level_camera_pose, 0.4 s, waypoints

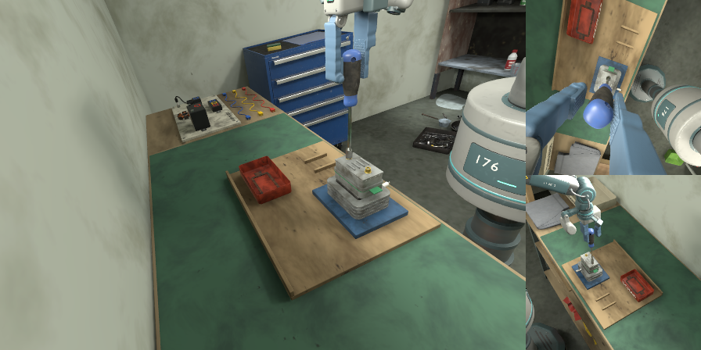R 158 157 523, 0 100 -1, 92 0 40, 43. Base. Camera 1317, -9 57 82, 99 16 0
R540539381500600499592500540043 B500500500

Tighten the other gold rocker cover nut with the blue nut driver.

R538539382501600500578499563043
